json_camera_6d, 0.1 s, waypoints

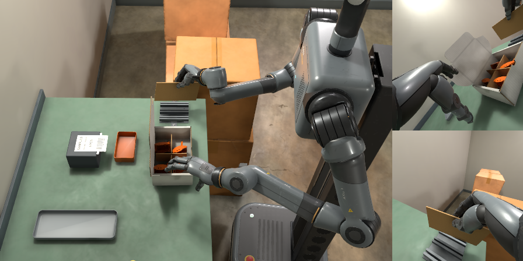R -68 -185 1692, -58 50 64, -13 -84 53, 0, tips 16 40 123, 24 55 125, 6 55 124, -13 41 59. L -34 148 1408, -54 43 73, 70 71 10, 96, tips 17 13 122, 29 -107 123, 6 -107 125, -18 -107 121. Base. Camera 1332, 3 -64 -77
{"right": {"position": [-0.068, -0.185, 1.692], "rotation": [-0.805, -0.221, -0.551, -0.133, -0.837, 0.531], "gripper": 0.000, "thumb": [0.016, 0.040, 0.123], "index": [0.024, 0.055, 0.125], "middle": [0.006, 0.055, 0.124], "ring": [-0.013, 0.041, 0.059]}, "left": {"position": [-0.034, 0.148, 1.408], "rotation": [0.472, -0.564, 0.678, 0.700, 0.707, 0.102], "gripper": 0.096, "thumb": [0.017, 0.013, 0.122], "index": [0.029, -0.107, 0.123], "middle": [0.006, -0.107, 0.125], "ring": [-0.018, -0.107, 0.121]}, "base": [0.000, 0.000, 0.000]}

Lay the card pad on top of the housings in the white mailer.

{"right": {"position": [-0.054, -0.175, 1.680], "rotation": [-0.722, -0.150, -0.676, -0.224, -0.873, 0.433], "gripper": 0.000, "thumb": [0.018, 0.051, 0.120], "index": [0.024, 0.049, 0.122], "middle": [0.006, 0.050, 0.122], "ring": [-0.013, 0.041, 0.058]}, "left": {"position": [-0.034, 0.149, 1.407], "rotation": [0.471, -0.564, 0.678, 0.700, 0.707, 0.102], "gripper": 0.096, "thumb": [0.017, 0.012, 0.122], "index": [0.029, -0.107, 0.123], "middle": [0.006, -0.107, 0.125], "ring": [-0.018, -0.107, 0.121]}, "base": [0.000, 0.000, 0.001]}
